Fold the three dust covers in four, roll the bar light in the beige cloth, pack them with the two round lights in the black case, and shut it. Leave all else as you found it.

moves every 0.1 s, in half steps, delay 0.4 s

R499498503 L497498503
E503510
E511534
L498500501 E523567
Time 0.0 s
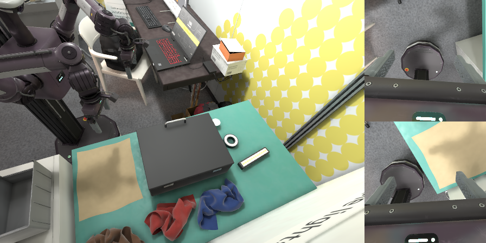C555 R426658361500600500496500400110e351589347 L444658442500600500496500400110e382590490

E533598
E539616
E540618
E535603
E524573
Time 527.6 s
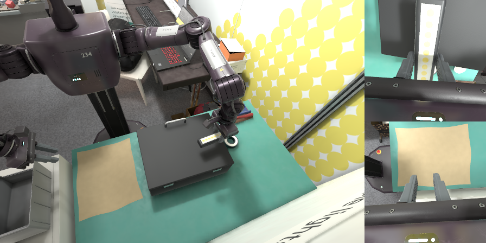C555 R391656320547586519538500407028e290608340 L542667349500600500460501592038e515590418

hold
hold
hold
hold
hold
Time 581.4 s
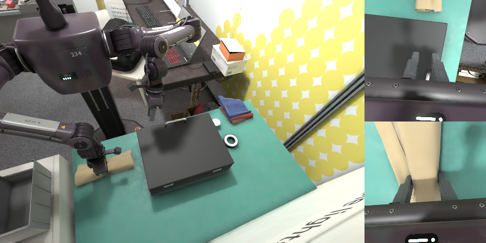C555 R422711327500600500537500407042e358605325 L475659366486594469465524591023e515605452

R497500501500500500490
R497500501501500498490
R497500501501500498490
hold
hold
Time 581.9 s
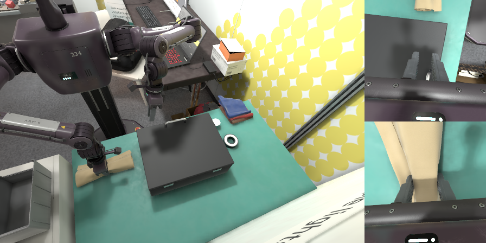C555 R422711327499600500537500407040e358605325 L475659366486594469465524591023e515605452

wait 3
R497494501
R498488499
R500482496
R500476494498500499500
R503472493
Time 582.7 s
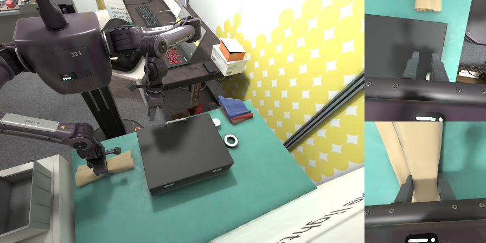C555 R422711327500600500537500407040e357605325 L475659366486594469465524591023e515605452

R503474493
R502476490500502500500
R503478488
R503478486
R503480486
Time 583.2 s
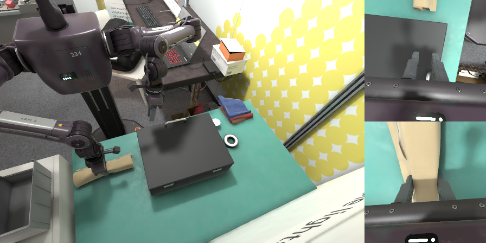C555 R423706325500600500537500407040e357602325 L475659366486594470465524591023e515605452

R503484488
R501488492
hold
R500496500
hold
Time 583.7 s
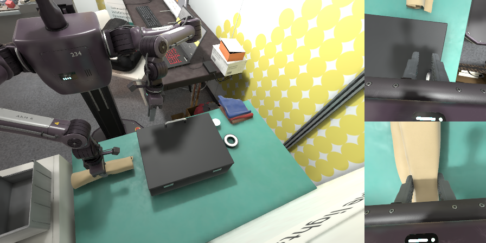C555 R424701322500600500536500407040e357600325 L475659366486594470465524591023e515605452

R497498501
hold
hold
hold
R496498500
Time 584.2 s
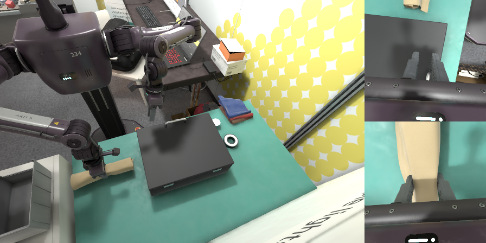C555 R425700321500600500536500407040e357599325 L475659366486594470465524591023e515605452

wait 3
R501490498
R503482493
R504478491
R503478493500498500500
R500484496
R497494503
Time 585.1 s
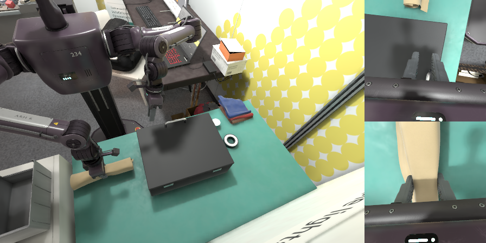C555 R425699320500600500536500407040e357599326 L475659366486594470465524591023e515605452

R493504512
R490512520
R489512522
R489510523
R489508522e503502499
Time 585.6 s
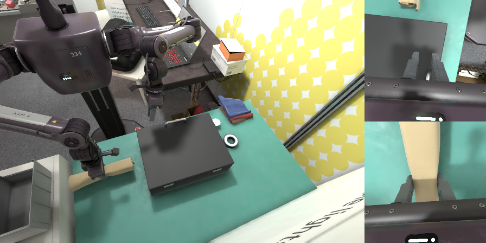C555 R426696319500600500537500407040e357598326 L475659366486594470465524591023e515605452

R489508522e504502500
R489508522e498502499
R489508522
R490506520
R489508522
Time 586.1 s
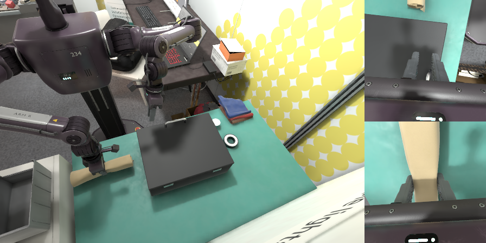C555 R424699324500600500537500407040e356599325 L475659366486594469465524591023e515605452

R489510522
R490512520
R490512520
R491512518
R492514516
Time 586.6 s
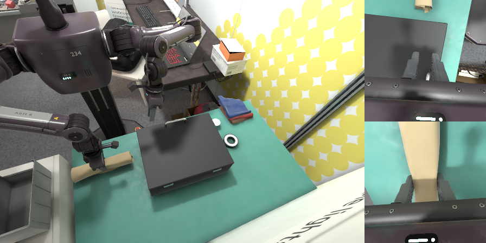C555 R421702330500600500537500407040e355600325 L475659366486594470465524591023e515605452

R492514516
R493516517
R494516515
R494512510
R494508509
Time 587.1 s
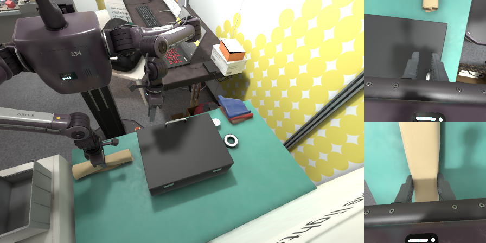C555 R419707334500600500537500407040e354602324 L475659366486594469465524591023e515605452

R496504505
hold
hold
R497500501500500500518
hold
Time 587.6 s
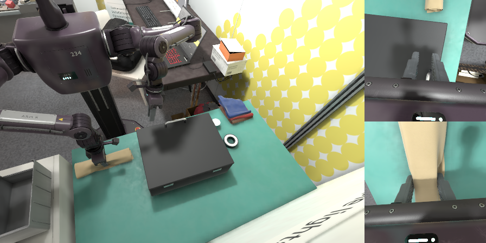C555 R418711338500600500537500407040e355605324 L475659366486594470465524591023e515605452

hold
hold
hold
hold
hold
hold
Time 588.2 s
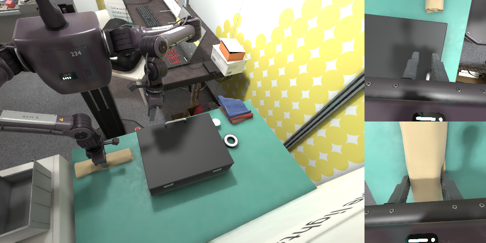C555 R418711338500600500537500407058e355605324 L475659366486594470465524591023e515605452

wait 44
R497492501
R497482501500500500503
R497470501
R497460501500502500504
R497456501e493474502
R496452500501500498500e489472502
R491448501501500496500e476470501
R482444502502500494500e461474500
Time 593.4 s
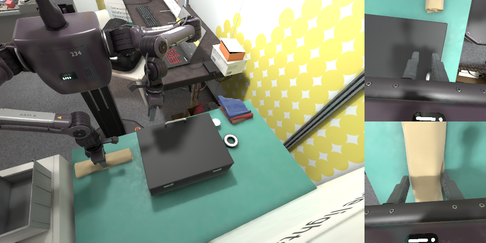C555 R418706338500600500537500407059e354602324 L475659366486594470465524591023e515605452

R475438499503500493500e448470501
R467436498503500493500
R461438495503500493500
R457440494503500493500
R459444495504500491500
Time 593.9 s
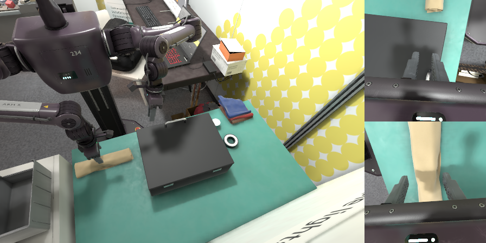C555 R416692338503600501536500407062e344594324 L475659366486594470465524591023e515604452

R460450493504500489500
R459452490507500488500
R455454489508500486500
R454456486507500483500e410504532
R451458487507500483500
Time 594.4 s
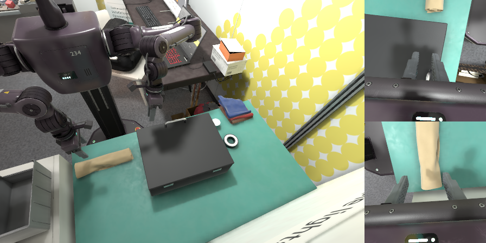C555 R406677336511599503536499407062e328589326 L475659366486594469465524591023e515604452

R448460486507500483500
R448464484506500485500
R456472485504500489500
R468480489504500491500
R483490495
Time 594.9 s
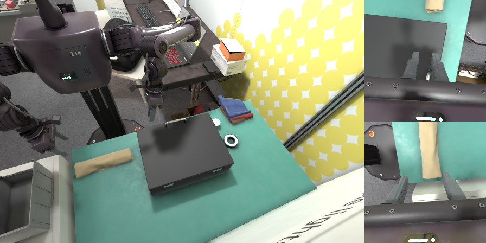C555 R394664333525596510536500407062e303590334 L475659366486594470465524591023e515605452

hold
hold
hold
hold
hold
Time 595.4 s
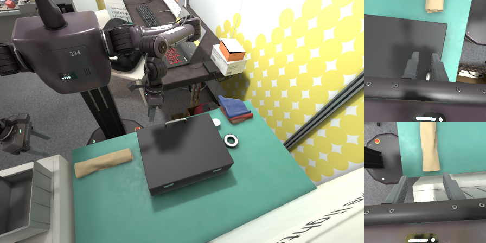C555 R384658329535593513536500407062e288596342 L475659366486594469465524591023e515605452

R499496502 L497494503
R499486502e503484499 L497486501e500482500
R499472502e503468499 L499472502e500468500
R499458504e503460499 L499458502e501460498
R499450504e503460499 L499450502e500458496
R497460501e503466499 L499458502e501462496
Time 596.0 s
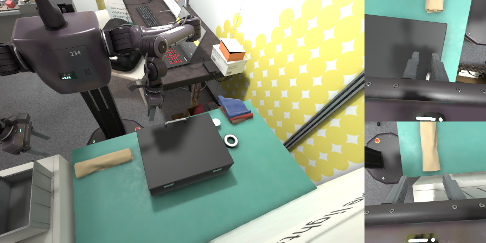C555 R384657329535593513536500407062e289595342 L475658366486594470465524591023e515604452

R498466499e501466496 L499466502e501464498
R499464502e503462497 L497464501e501462498
R499462502e503462499 L497462501e501462498
R499466502e503466499 L499466504e501466498
R499468502e501468496 L499468504e501468498
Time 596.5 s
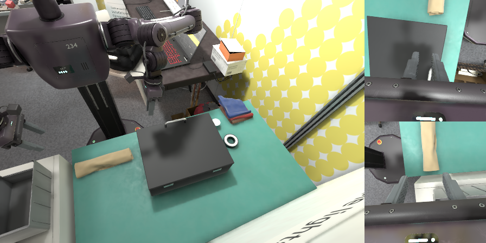C555 R384647329535593513536500407062e289586342 L475648366486594469465524591023e515595452

R499466504e501466496 L499466502e501464498
R497462501e501462498 L499462502e501460498
R497462501e503462499 L499460502e501460498
R499462502e503462499 L497462501e501460498
R499466504e503466497 L497466501e501464496
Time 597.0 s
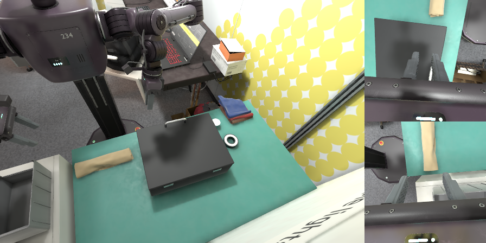C555 R384637329535593513536500407062e289576342 L475638366486594469465524591023e515585452

R499472502e501466496 L499472502e501466498
R499482502e501474496 L499482502e500472500
hold
hold
hold
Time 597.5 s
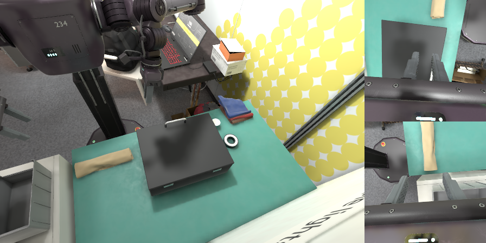C555 R384627329535593513536500407062e289566342 L475628366486594469465524591023e515575452

hold
hold
B501503501
B505512503
L501500503 B511524507
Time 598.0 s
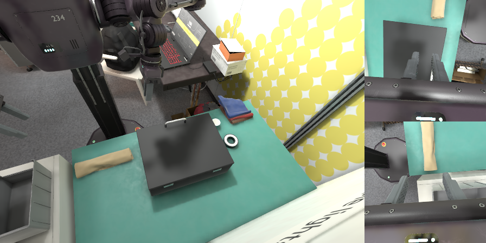C555 R384625329535593513536500407062e289563342 L475626365486594469465524591023e515572453

B517537511
B521546514
B523551515
B523551515
B521547514
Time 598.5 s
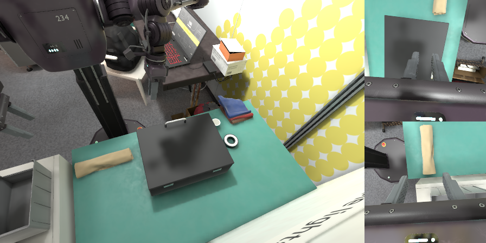C555 R392625329535592514537500407062e295563341 L482625367488594469464525590023e520572454

B518540512
B513529508
B507516504
hold
hold
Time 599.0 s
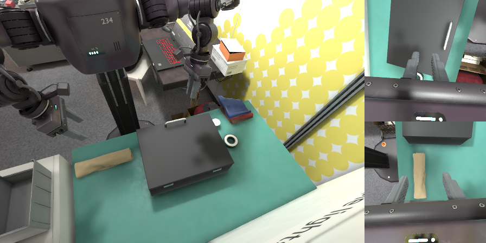C555 R431625329533593516543500409062e330563335 L518627371488594469459524588023e548572460

hold
hold
hold
hold
hold
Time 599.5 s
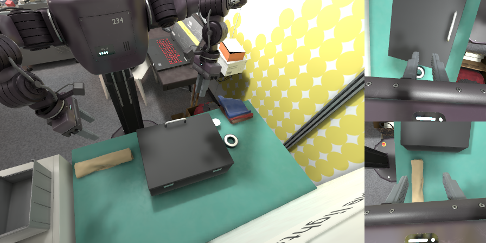C555 R436625329534593516543500410062e340563334 L523626373489594468458524587023e557571462

hold
hold
hold
E507500
E529500
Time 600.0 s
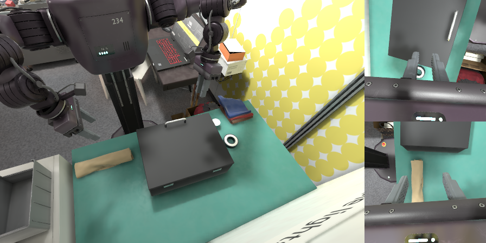C555 R438625329533593516544500410062e341563334 L525626373489594469458524587023e557572463

E559500
E583500
E588500
E570500
hold
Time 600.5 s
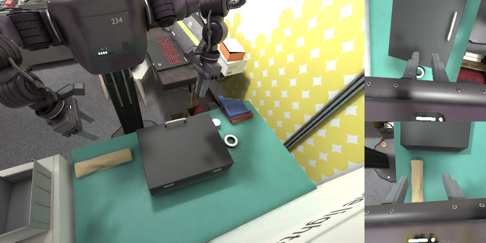C555 R437625329534593516543500410062e341563334 L524626373489594468458524587023e557572463

hold
hold
hold
hold
hold
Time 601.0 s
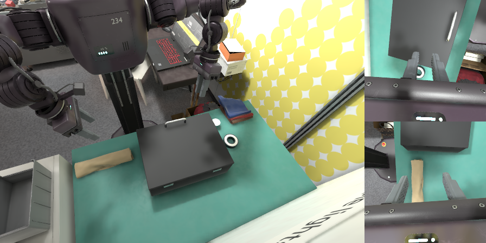C555 R437625329534593516543500410062e341563334 L524626373489594468458524587023e557572463

hold
L491516507500502503500
L483534514499504506503
L478552520499506508500
L471564525497508512504
L469568525498510514500
L469564522498510514500
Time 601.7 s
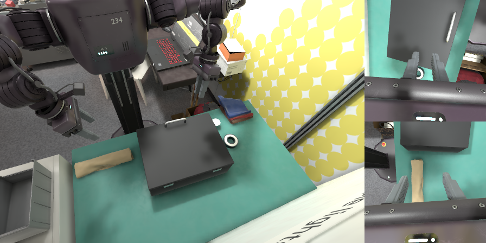C555 R437625329534593516543500410062e341563334 L523629373487594469458523588023e557572463

L471562518497510512500
L471558515497508512503
L473554511500508513500
L475550507500508513500
L478546502497508510500
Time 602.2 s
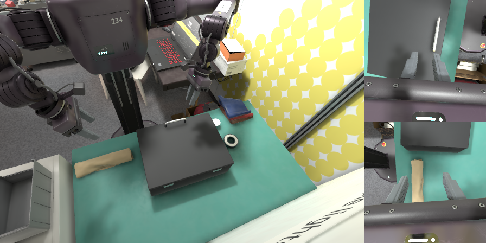C555 R437625329534593516543500410062e341563334 L515647379473591469463520591027e555582471

L480542498498506507500
L481540495
L481538495
L482536494
Re502498499 L482536494e511506469
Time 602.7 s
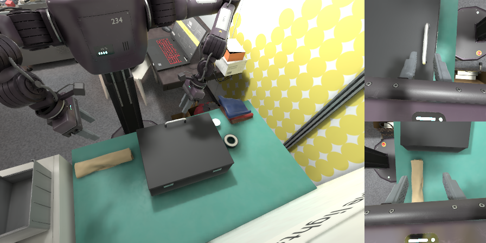C555 R437625329534593516543500410062e341563334 L509661380461587471469518593030e554583472

L484532492e506512469
L483530491
L484526487
L484524487
L489518489
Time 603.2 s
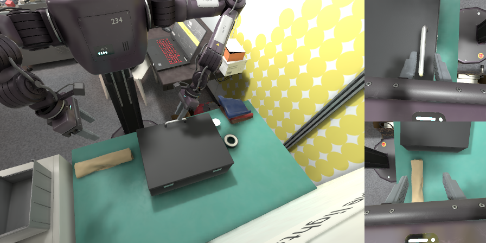C555 R437625329534593516543500410062e341562334 L504673378460587471469517594030e557582463

L491512492
hold
hold
hold
hold
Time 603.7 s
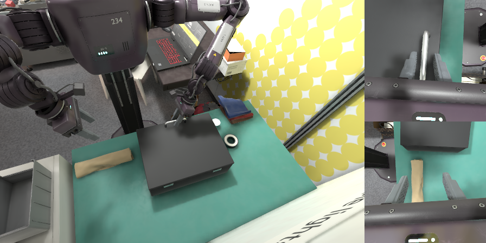C555 R437625329534593516543500410062e341562334 L500679374460587471469517593030e559584454

L502498499500500500484
L502498496
hold
hold
hold
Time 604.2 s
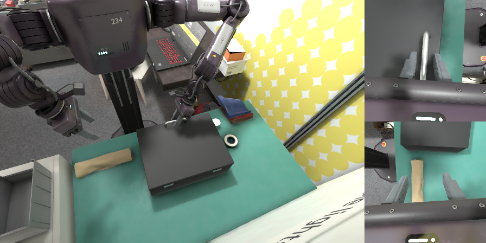C555 R437625329534593516543500410062e341562334 L500680374460587471469517593030e560584453

hold
hold
hold
L498500501500500500486
hold
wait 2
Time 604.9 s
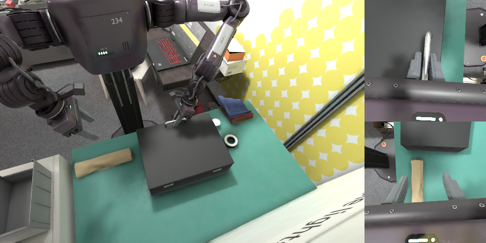C555 R437625329534593516543500410062e341562334 L500680373460587471469517593014e560584453

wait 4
L500496500
L502494499
L500490497
L500488497
L502486496
L502486496496498498500
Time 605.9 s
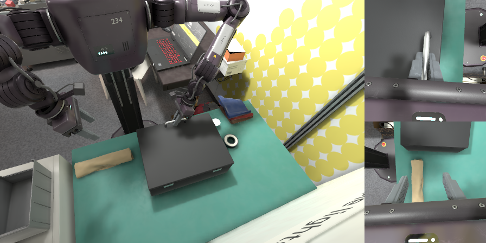C555 R437625329534593516543500410062e341562334 L500680374460587471469517594010e560584452

L502486496
L502486496499498498500
L502484496
L502486496
L502486496
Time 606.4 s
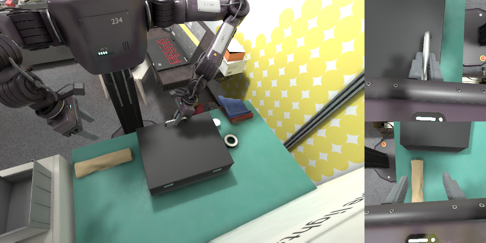C555 R437625329534593516543500410062e341562334 L500677373460587471469518594010e560584454

L502486496
L502486496
L502488496
hold
hold
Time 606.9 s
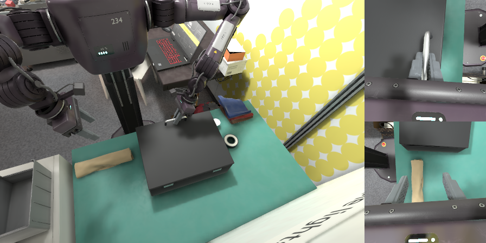C555 R437625329534593516543500410062e341562334 L501675373460587471469517594010e560583454

hold
L503488495
L504478492
L506468488
L506460485
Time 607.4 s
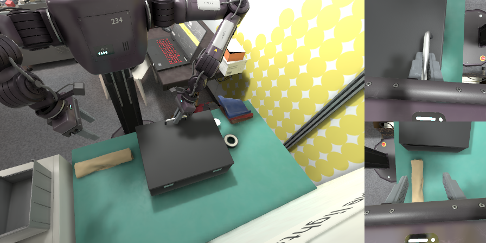C555 R437625329534593516543500410062e341562334 L501673373460587471469517594010e560583454

L506458482
L508458481
L508458481
L508460478
L508460478499496498500
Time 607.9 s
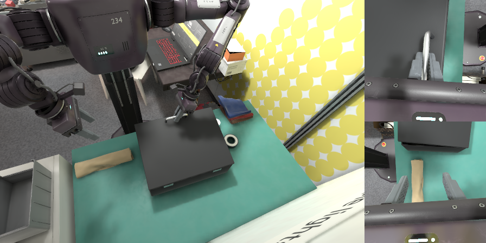C555 R437625329534593516543500410062e341562334 L501665370460587471469517594010e559581454

L510460477e500484487
L510462477e502482486
L510462474e502484483
L510464474
L512466473
